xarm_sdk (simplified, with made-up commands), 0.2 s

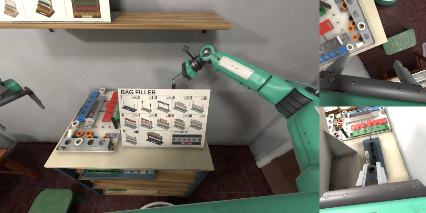R 716 -133 222, 10 70 -70, 99 -13 1, 19. L 470 461 273, -1 0 -100, -78 63 0, 110. Base. Camera 136 -5 628, 69 -6 -72, -8 -100 0
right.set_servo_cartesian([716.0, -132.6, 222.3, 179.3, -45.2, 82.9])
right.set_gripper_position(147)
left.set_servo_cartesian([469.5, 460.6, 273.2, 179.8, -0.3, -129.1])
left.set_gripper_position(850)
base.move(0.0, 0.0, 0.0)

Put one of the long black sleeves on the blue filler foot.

right.set_servo_cartesian([716.0, -132.6, 199.4, 179.4, -45.2, 82.8])
right.set_gripper_position(0)
left.set_servo_cartesian([469.5, 460.6, 273.2, 179.9, -0.3, -129.1])
base.move(0.1, -0.3, 0.0)
